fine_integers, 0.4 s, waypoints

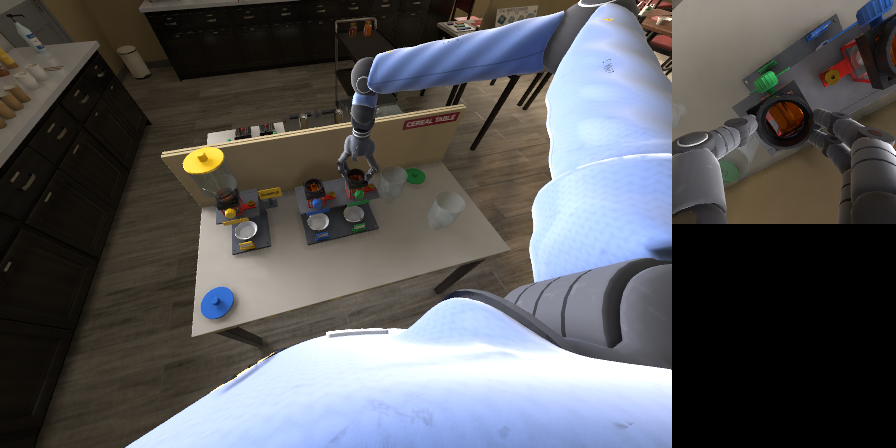R 757 -279 286, 0 1 -100, 58 81 1, 67, tips 0 -45 176, 15 45 178, -15 43 177. Base. Head -15 56. Camera 127 -26 930, 54 -14 -83, -26 -97 0
75727,-27944,28569,-9621,-29882,-137,6700,0,-4526,17605,1517,4517,17784,-1517,4331,17730,0,0,0,-2605,9767

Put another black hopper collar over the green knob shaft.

75565,-27887,28359,-9622,-29888,-137,5234,0,-2266,17124,1517,2644,17489,-1517,2669,17460,-9,-9,-2,-2603,9766
